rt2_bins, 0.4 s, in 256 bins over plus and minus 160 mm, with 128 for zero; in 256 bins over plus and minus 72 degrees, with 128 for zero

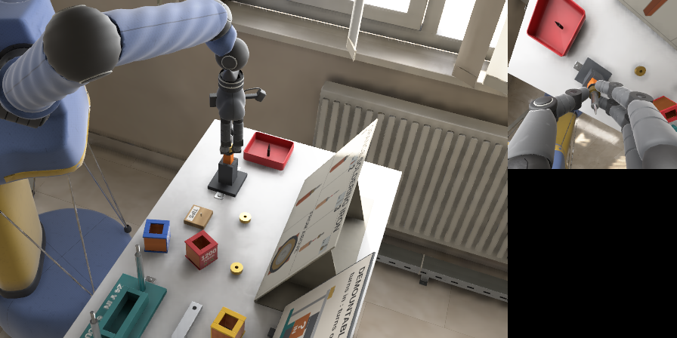R 558 -301 139, -1 -1 -100, 2 -100 1, 8, tips 0 -16 176, 15 14 177, -15 15 178. Camera 409 -1487 1182, 13 71 -69, 99 -13 5

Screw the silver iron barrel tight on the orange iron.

0 130 127 128 128 127 54 255 128 128 128 128 128 128 128 128 128
